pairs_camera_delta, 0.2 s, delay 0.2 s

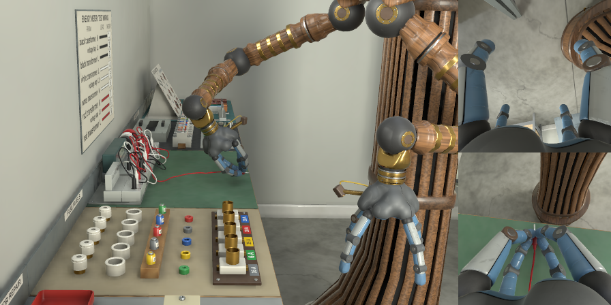R 37 56 1871, 54 73 43, -45 68 -58, 8, tips 0 -10 178, 13 1 177, 3 17 178, -17 -3 178. L 348 236 1211, -3 97 26, -47 -24 85, 195, tips 0 110 179, 110 0 179, 0 -110 179, -110 0 179. Base. Camera 576, 3 -97 -25

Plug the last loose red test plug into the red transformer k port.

R: position x=+13 y=-5 z=+9 rotation rx=+7.2 ry=-16.3 rz=+1.1 grip=-3 thumb thumb_x=+0 thumb_y=+1 thumb_z=+0 index index_x=-1 index_y=-1 index_z=-1 middle middle_x=-2 middle_y=-3 middle_z=-1 ring ring_x=+3 ring_y=+3 ring_z=-1 | L: position x=+0 y=+0 z=+0 | base forward=+0 left=+0 turn_left=+0.0
